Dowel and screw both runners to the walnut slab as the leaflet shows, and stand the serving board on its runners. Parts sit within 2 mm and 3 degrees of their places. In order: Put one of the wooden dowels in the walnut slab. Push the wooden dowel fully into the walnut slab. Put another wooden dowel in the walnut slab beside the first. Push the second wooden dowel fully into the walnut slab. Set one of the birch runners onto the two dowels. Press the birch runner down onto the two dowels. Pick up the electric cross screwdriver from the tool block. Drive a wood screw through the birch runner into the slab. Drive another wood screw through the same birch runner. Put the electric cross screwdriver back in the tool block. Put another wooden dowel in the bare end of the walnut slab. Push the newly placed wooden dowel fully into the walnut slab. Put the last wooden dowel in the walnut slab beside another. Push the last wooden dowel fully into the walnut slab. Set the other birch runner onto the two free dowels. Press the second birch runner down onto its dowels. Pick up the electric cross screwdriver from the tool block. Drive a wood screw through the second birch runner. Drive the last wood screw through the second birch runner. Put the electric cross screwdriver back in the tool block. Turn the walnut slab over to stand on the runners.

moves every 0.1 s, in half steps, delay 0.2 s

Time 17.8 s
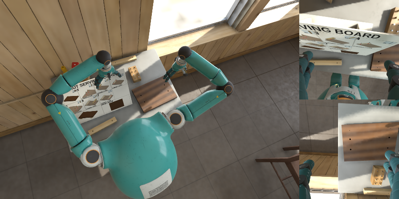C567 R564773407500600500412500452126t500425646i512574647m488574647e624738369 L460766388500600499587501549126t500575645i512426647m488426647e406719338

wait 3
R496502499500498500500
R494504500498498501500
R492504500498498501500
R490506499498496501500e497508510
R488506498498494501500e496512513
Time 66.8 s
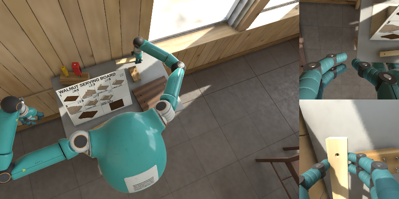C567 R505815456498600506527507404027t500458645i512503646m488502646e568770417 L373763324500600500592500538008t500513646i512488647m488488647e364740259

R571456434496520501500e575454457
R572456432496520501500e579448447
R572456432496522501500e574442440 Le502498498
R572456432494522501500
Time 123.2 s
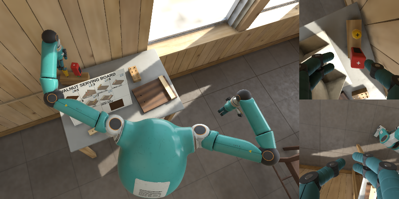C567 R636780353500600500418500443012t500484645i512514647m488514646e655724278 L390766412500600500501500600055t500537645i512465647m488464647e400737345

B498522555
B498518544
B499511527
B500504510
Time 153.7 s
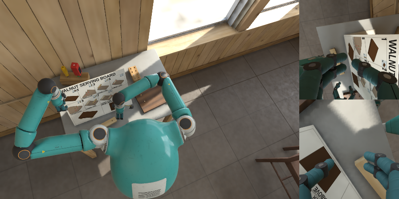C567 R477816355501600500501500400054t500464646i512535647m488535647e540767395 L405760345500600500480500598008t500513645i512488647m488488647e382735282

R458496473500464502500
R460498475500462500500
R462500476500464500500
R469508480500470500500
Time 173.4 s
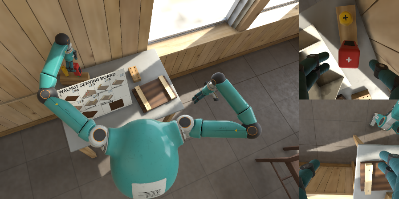C567 R608780374500600500412500452110t500436646i512563646m488563647e645731310 L403780422500600500509500600073t500546646i512456647m488455647e392738349

hold
hold
R500498500 L500498500
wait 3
L500520500500500498500t500495500i500505500m500505500
L498542502e494508494
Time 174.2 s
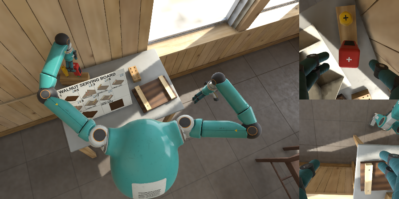C567 R608780374500600500412500452110t500436646i512563646m488563647e645731310 L403780421500600500509500600073t500546646i512456647m488455647e392738349

L496560500500500498500t500495500m500505500
L498568500t500495500i500504500m500505500
L500568500t500492499i500506499m500506499
L502560500t500498500i500503500m500502500
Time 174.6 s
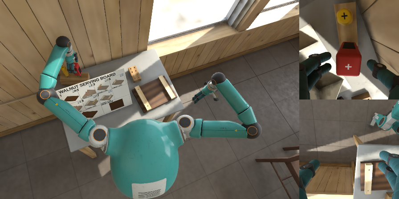C567 R608780374500600500412500452110t500436646i512563646m488563647e645731310 L403786422501600500509500600066t500542646i512459647m488459647e391740349

L502544500t500492499i500507499m500507499
L500530500t500502500i500499500m500499500
L502524500
L502524500m500497501
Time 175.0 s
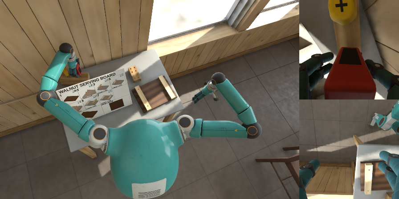C567 R608780374500600500412500452110t500436646i512563646m488563647e645731310 L403801422501600500509500600054t500536645i512464646m488464646e389745348

L500514500
hold
hold
Lt500495500i500505500m500505500
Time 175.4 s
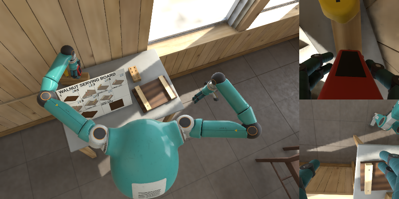C567 R608780374500600500412500452110t500436646i512563646m488563647e645731310 L403806422501600500509500600057t500538645i512463646m488463647e389747348

hold
Li500505500m500505499
Lt500495500i500505500m500505500
Li500505500m500505500
Lt500496500i500505500m500505500
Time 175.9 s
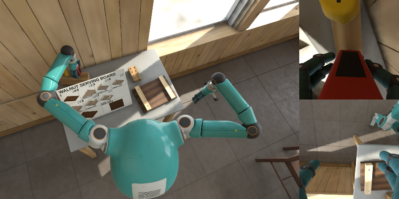C567 R608780374500600500412500452110t500436646i512563646m488563647e645731310 L403806422501600500509500600049t500534645i512467646m488467647e389747348

Lt500496500i500505500m500505500
Lt500496500i500505500m500505500
Lt500495499i500504499m500504499
Lt500482494i500513496m500513496
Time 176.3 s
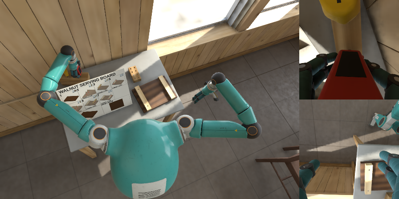C567 R608780374500600500412500452110t500436646i512563646m488563647e645731310 L403805422501600500509500600039t500529645i512473647m488473647e389747348

Lt500471488i500522492m500522492
Lt500467486i500525491m500525491
Lt500467486i500526491m500526491
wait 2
L500478500
L498452500
L498430500
L500420500
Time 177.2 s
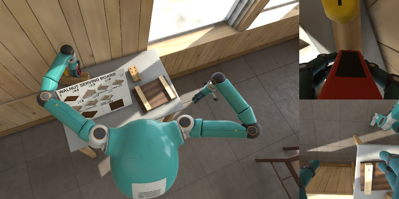C567 R608780374500600500412500452110t500436646i512563646m488563647e645731310 L403803422501600500509500600035t500527645i512474646m488474646e389746348

L500416502
L502418504
L505414510500502500500
L511410515e534464528
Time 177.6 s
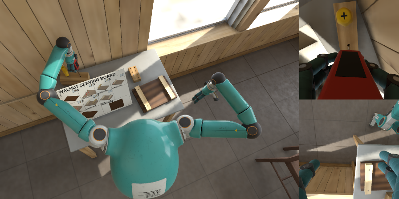C567 R608780374500600500412500452110t500436646i512563646m488563647e645731310 L403786422502600500509499600035t500527645i512474646m488474646e391741349

L532412522500504500500e546456535
L552422527
L576444525500504502500
L594466520500506502500
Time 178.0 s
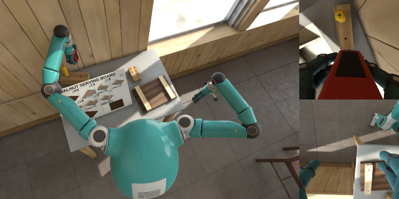C567 R608780374500600500412500452110t500436646i512563646m488563647e645731310 L408767426502600500511499599035t500527645i512474646m488474646e398733354

L601482515500506500500e544476525
L605490513500504500500e546478525
L605496513500504500500e546488525
L605498513500504500500
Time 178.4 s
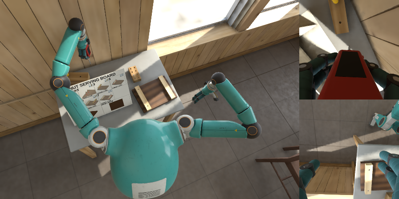C567 R608780374500600500412500452110t500436646i512563646m488563647e645731310 L428760430501600500515500599035t500527645i512474646m488474646e408728362

L605496511500504500500
L605498511500504500500
L605498511500504500500
L605500513500504500500
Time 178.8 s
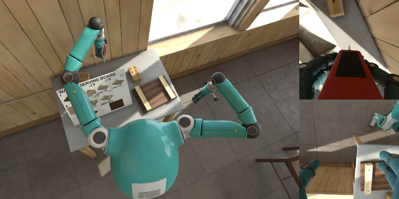C567 R608780374500600500412500452110t500436646i512563646m488563647e645731310 L451760433501600500518500598035t500527645i512474646m488474646e420726368

L605504511500504500500
L605508509500504500500
L601520505500506500500
L594536502
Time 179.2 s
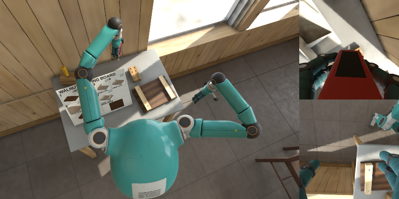C567 R608780374500600500412500452110t500436646i512563646m488563647e645731310 L475761436500600500521500598035t500527645i512474646m488474646e436725375

L574560495502504498500
L549580489502504498500
L527588484500504500500
L515584485500504500500
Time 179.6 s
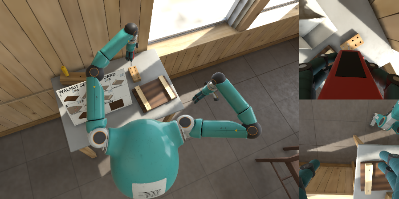C567 R608780374500600500412500452110t500436646i512563646m488563647e645731310 L494772436501600500524500597035t500527645i512474646m488474646e448729378

L507566489e480524505
L504546496e492514505
L502522498
hold
